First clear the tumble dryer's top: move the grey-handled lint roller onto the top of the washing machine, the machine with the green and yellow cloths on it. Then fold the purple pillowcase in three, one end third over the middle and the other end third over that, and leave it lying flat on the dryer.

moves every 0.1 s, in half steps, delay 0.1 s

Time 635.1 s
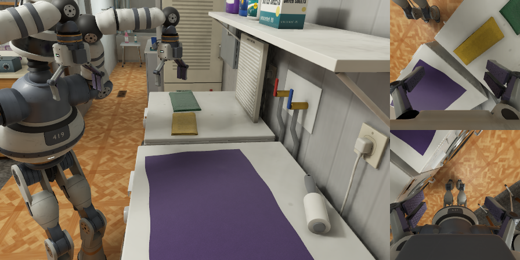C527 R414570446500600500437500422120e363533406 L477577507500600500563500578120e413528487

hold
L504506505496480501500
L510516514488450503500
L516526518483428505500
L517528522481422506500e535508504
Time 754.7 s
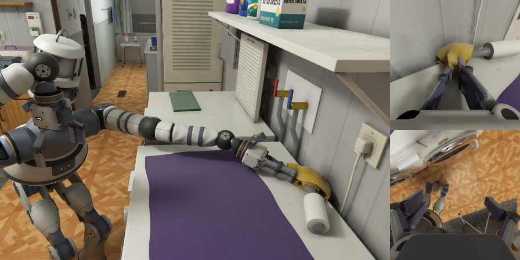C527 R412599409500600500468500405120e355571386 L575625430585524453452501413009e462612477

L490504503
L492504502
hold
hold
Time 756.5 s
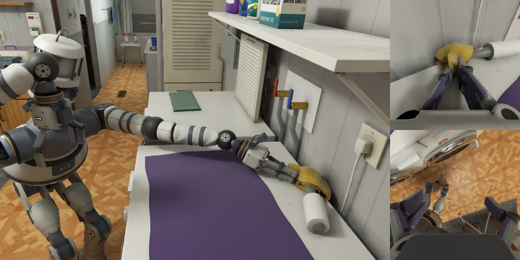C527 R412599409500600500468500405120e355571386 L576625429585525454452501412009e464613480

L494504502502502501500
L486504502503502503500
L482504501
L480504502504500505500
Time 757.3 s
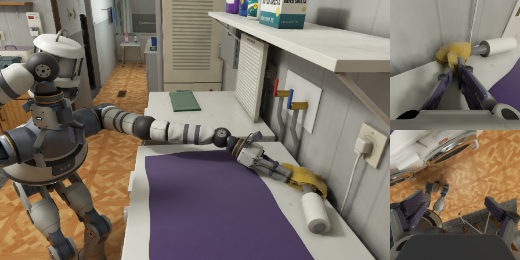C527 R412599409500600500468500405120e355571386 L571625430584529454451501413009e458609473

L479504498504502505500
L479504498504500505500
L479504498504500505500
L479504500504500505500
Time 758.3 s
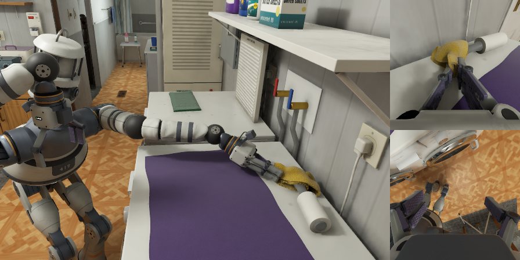C527 R412599409500600500468500405120e355571386 L565625430582533454451501413009e451606467

Le500484506
Le504468513
L500506500502502501500e508460521
Le509460524
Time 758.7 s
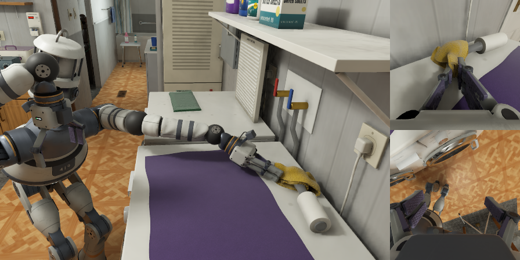C527 R411599409500600500468500405120e355571386 L565625430582533454451501413009e451603468

Le510462526
Le512466528
Le515470529
Le516472533
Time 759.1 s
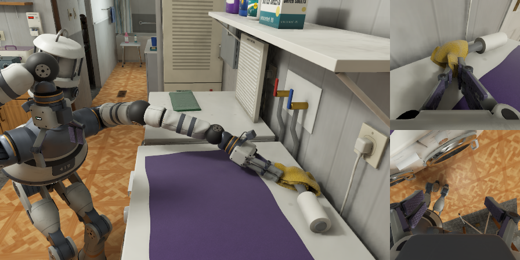C527 R411599409500600500468500405120e355571386 L565625430582533454451501413009e453595473

L494506500e512474526
L487506504503500503500e495476510
L479506508e482478497
L477506513506500505500e479478494
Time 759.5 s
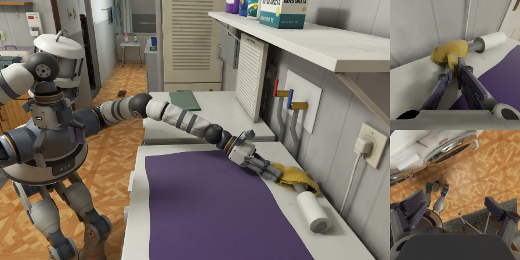C527 R412599409500600500468500405120e355571386 L564625430582534454451501413009e455590478

L475506514
L477506515504500505500
L481506512
hold
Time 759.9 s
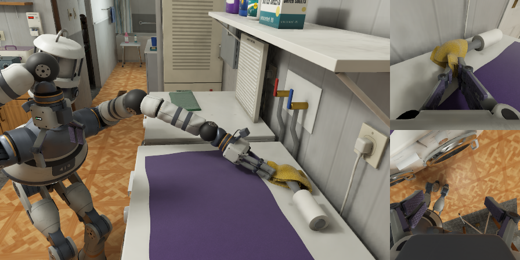C527 R411599409500600500468500405120e355571386 L559625433581536455451501413009e450586476

L495506504
hold
hold
hold
L502492506499500502500
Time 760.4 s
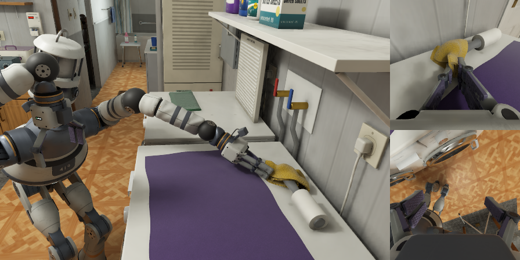C527 R412599409500600500468500405120e355571386 L558625433581537455451501413009e449585476

L505478511495496504500
L508470527493494504500
L508470541493492504500
L508476554495492504500
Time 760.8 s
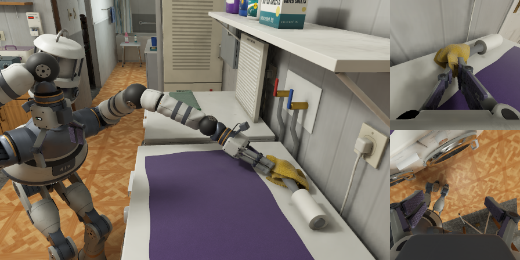C527 R412599409500600500468500405120e355571386 L559621437582537456454497412009e450582479

L509480560495492504500
L506478563497494505500
L503474568497498505500e500470535
L500470569498502507500e496474528
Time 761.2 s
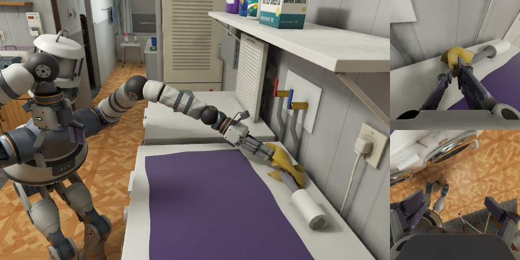C527 R412599409500600500468500405120e355571386 L561616449582538458457493410009e450576485

L498468571498504507500e496480520
L496466572498506507500e496482520
L494466573498508507500e501488518
L496464570500510508500e505494517
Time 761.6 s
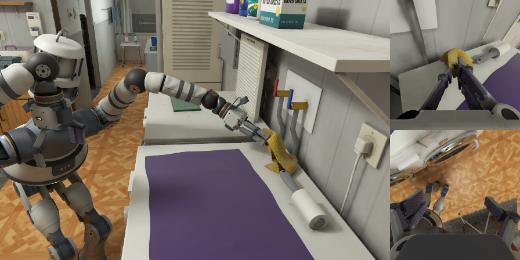C527 R412599409500600500468500405120e355571386 L560609464579541454454490412009e449571490

L497466566500510506500e509498516
L498480542499506504500e508500512
L499492517
hold
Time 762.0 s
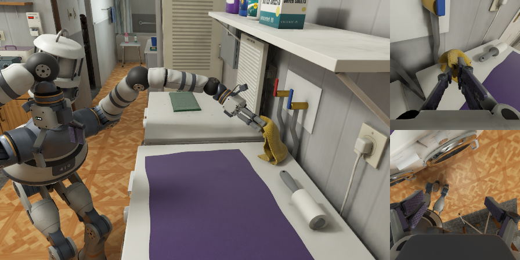C527 R412599409500600500468500405120e355571386 L560604475575544450450488414009e450570494

hold
hold
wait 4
R500496500 L500496500
R498484501499500498500e498486501 L500482500498502501500e500486506
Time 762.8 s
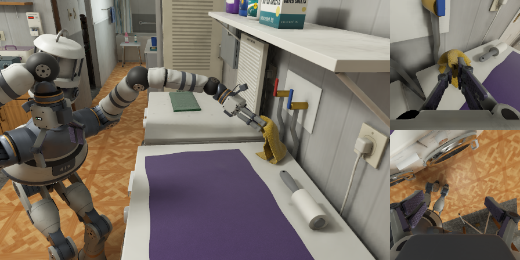C527 R412599409500600500468500405120e355571386 L560604475575544450450488414009e450570494

R499468502e493466504 L501464502e498466513
R499452502e491448511 L499448502498500499500e497448524
R499442502e491440519 L498440501e495442531
R500442500e490440522 L498442501e496442535
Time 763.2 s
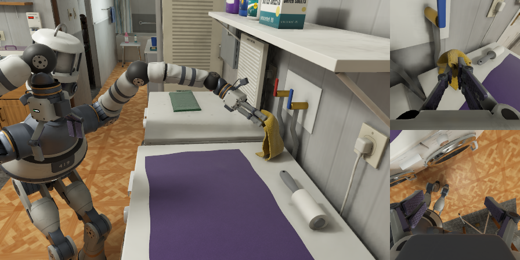C527 R411593409501600500468500405120e354565388 L559597475575543450450487414009e450564496

R500452500e489442518 L498450501e498446536
R500458500e488444516 L500456500e501446539
R502462499e488444514 L501464498e505448544
R501476498e488452510 L501480498501502502500e508456541
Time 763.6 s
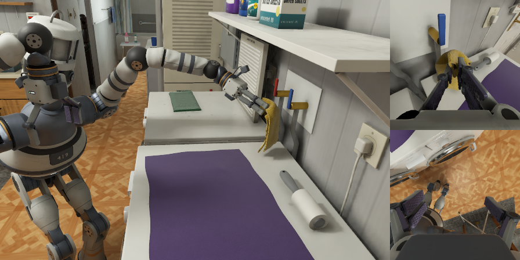C527 R411582409501600500468500405120e352553392 L559586475575543450450487414009e449553503

R503494497e493474504 L501498498e509478529
L501508498e506494513
L500506500e502502501
R500496500500500500500 Le498500501
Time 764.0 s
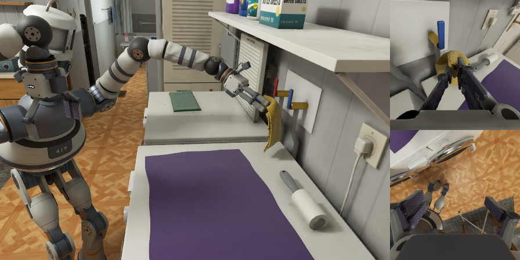C527 R412580409500600500468500405120e351547393 L560585474575544450450488414009e450548509

hold
L500498500
hold
hold
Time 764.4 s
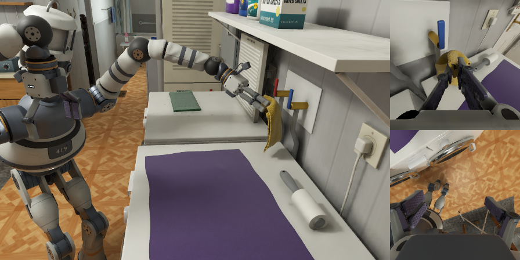C527 R412579408500600500468500405120e351547393 L560584475575543450450487414009e450548509

hold
hold
hold
hold
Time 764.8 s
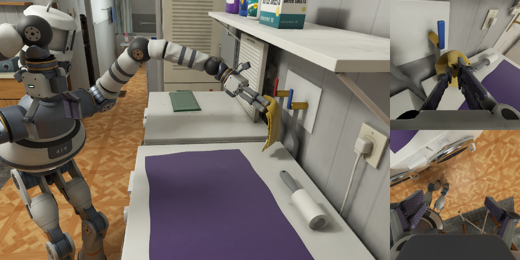C527 R412579409500600500468500405120e351547393 L560584475575543450450487414009e450548509

hold
hold
hold
hold
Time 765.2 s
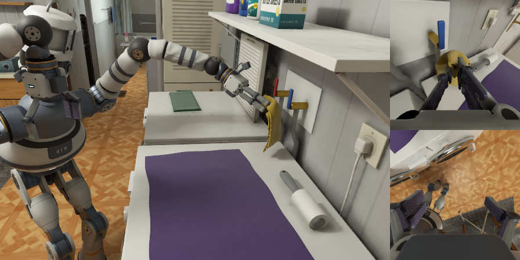C527 R412579409500600500468500405120e351547393 L560584475575543450450487414009e450548509

hold
hold
hold
hold
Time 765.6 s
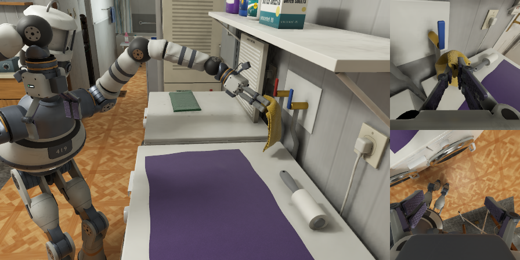C527 R412579409500600500468500405120e351547393 L560584475575543450450487414009e450548509

hold
hold
hold
L492500502501502502500e496498493
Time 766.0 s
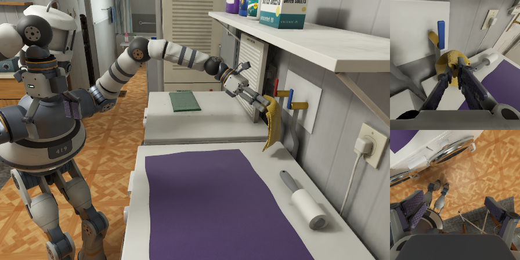C527 R412579409500600500468500405120e351547393 L560584475575543450450487414009e450548509

L456500513502512506500e472490460
L414494526504524507500e451484440
L391486532506530507500e446484439
L385486534507534508500e454492449
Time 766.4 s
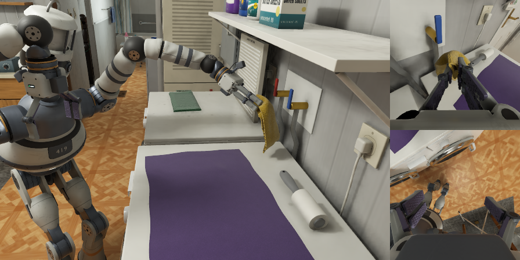C527 R412579408500600500468500405120e351547393 L551584477570546445444487418009e445546502

L388490531507534508500e464496463
L391494528507534508500e471498471
L394496521508532506500e474498476
L395500519508532506500e477500478
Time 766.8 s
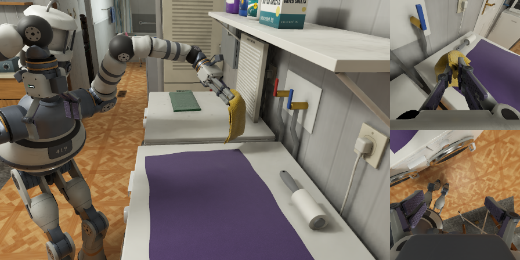C527 R412579408500600500468500405120e351547393 L529582484555551435429488431009e436544493

L400504513506530507500e479502479
L401504511506530507500e480500483
L403506510508528506500e480500483
L407510511508528506500e483502486
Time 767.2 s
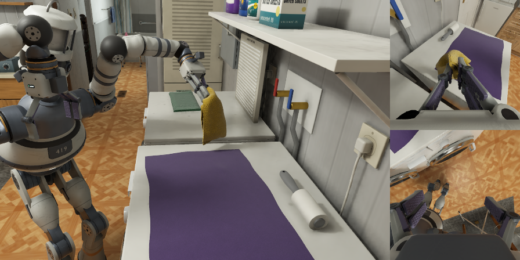C527 R412579409500600500468500405120e351547393 L508582487541556428418489444009e431544488

L427522515506524507500e494502493
L450536521506520505500
L470548534505514503500
L481556543505512503500
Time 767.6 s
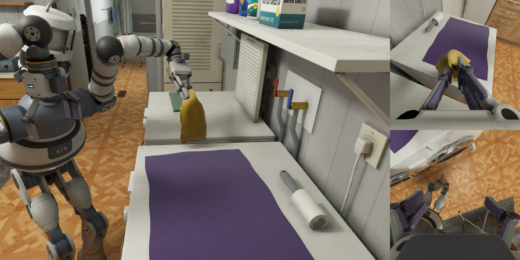C527 R412579408500600500468500405120e351547393 L493586490529560426411489456009e428544487

L490560557504510501500
L493560569504508499500
L493558575503508497500e555506551
L493556575505510496500e555510552
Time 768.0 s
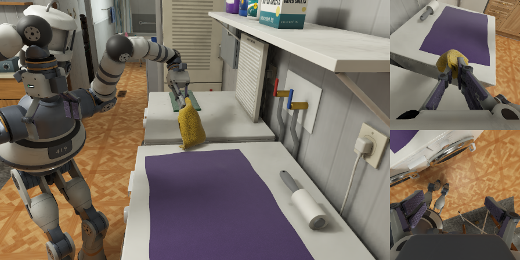C527 R412579408500600500468500405120e351547393 L491597502524562425408490462009e436544494

L494554579505510496500e555512559
L495550583506508498500
L495544587504506499500
L496538587504506499500
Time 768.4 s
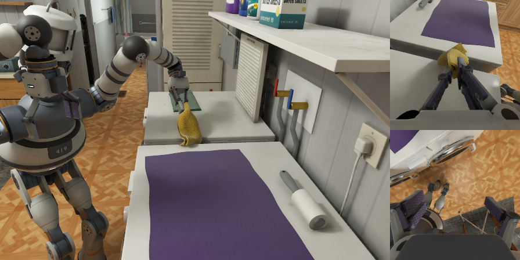C527 R412579409500600500468500405120e351547393 L489608518521563425406493467009e447546506

L496532585503506497500
L497528582503506497500
L496522578504506499500e525522563
L497516574e520522561
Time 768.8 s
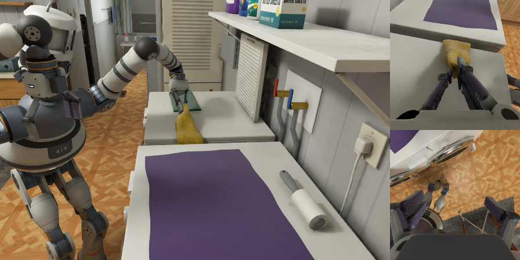C527 R412579409500600500468500405120e351547393 L488615535519564425405494471009e454549522

L498514571501504498500e516522560
L498512565e515526552
L498508542501502498500e513520530
hold
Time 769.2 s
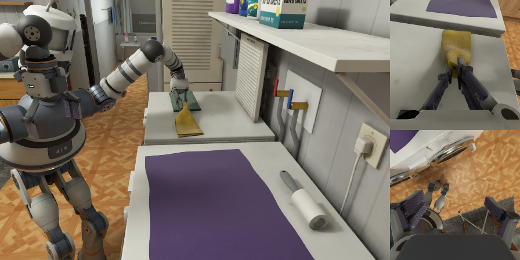C527 R412579409500600500468500405120e351547393 L488619550518564425404495473009e458554535

hold
hold
hold
hold
L500500500500502500540
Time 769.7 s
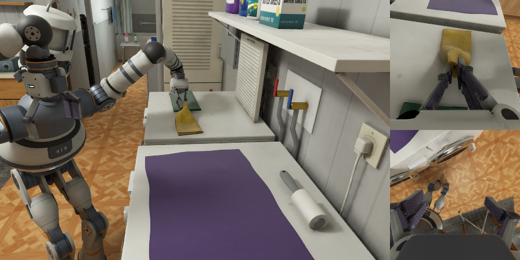C527 R412579409500600500468500405120e351547393 L488619552518564426404496473009e459555536

L500500500500502500540
L500500500500500500540
L500500500500500500540
L500500500500500500540
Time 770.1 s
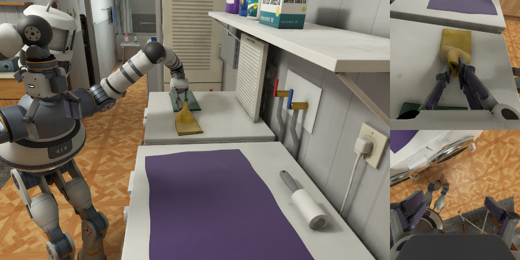C527 R412579409500600500468500405120e351547393 L488619552518564425404495473021e459555536

L500500500500502500540
L500500500500500500540
L500500500500500500540
L500500500500500500540
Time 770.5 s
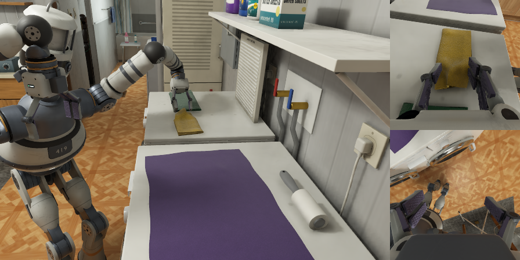C527 R412579409500600500468500405120e351547393 L488619552517564425404495473069e459555536

L500500500500500500539
hold
hold
hold
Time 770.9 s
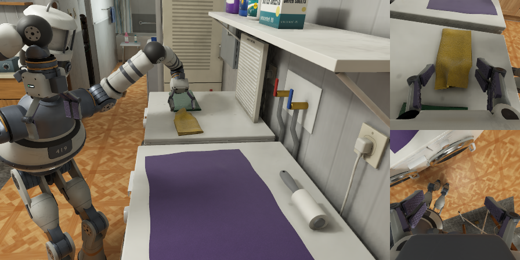C527 R412579409500600500468500405120e351547393 L488619552517564425404495473092e459555536

hold
hold
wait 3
L517464478505500488460
L533430455512500476460
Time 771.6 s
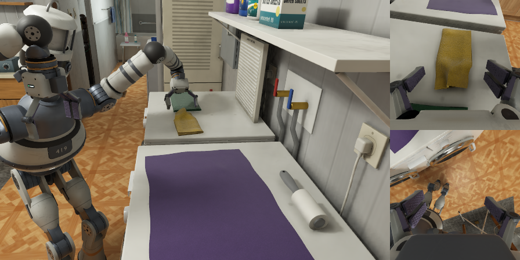C527 R412579409500600500468500405120e351547393 L488619552517564425404495473120e459555536

L541418436516500470460e462456415
L545426428516500468460e463466411
L552446422515500466460e465478410
L555462413516500464460e468490405
